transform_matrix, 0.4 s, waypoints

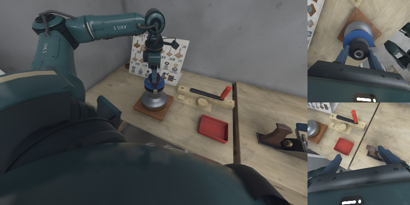R 492 -205 249, 42 50 -75, 76 -65 0, 110. L 408 322 210, 0 0 -100, -76 -65 -1, 55. Base. Head 41 49. Camera 89 51 496, 50 43 -75, 65 -76 0
right matrix: 0.490 0.762 0.423 0.492 0.574 -0.647 0.502 -0.205 0.656 -0.003 -0.755 0.249; gripper: 0.110
left matrix: 0.648 -0.762 0.004 0.408 -0.762 -0.648 0.003 0.322 0.000 -0.005 -1.000 0.210; gripper: 0.055
base: 0.000 0.000 0.000
head: 0.710 0.850

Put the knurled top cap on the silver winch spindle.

right matrix: 0.489 0.764 0.421 0.492 0.578 -0.646 0.499 -0.205 0.653 0.000 -0.757 0.249
left matrix: 0.575 -0.818 0.005 0.408 -0.818 -0.575 0.003 0.322 0.001 -0.006 -1.000 0.206; gripper: 0.045
